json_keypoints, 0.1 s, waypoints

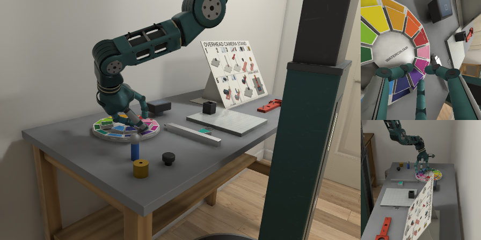R 312 177 44, -14 -68 -72, -85 -28 44, 33, tips 0 -28 153, 16 9 150, -24 14 153. Base. Camera -220 762 317, 53 -79 -32, -82 -57 5
{"arm": {"points": [329.7, 259.4, 130.0, 334.9, 184.9, 32.5, 290.1, 169.9, 55.7], "thumb": [0.0, -27.8, 152.7], "index": [16.0, 9.2, 150.0], "middle": [-23.9, 13.8, 152.7]}, "base": [0.0, 0.0, 0.000]}

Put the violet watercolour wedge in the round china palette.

{"arm": {"points": [319.7, 260.7, 125.7, 329.0, 182.8, 32.9, 294.5, 172.2, 46.2], "thumb": [0.0, -21.2, 149.9], "index": [15.1, 8.8, 149.2], "middle": [-16.9, 7.8, 149.7]}, "base": [-0.1, 0.0, 0.000]}
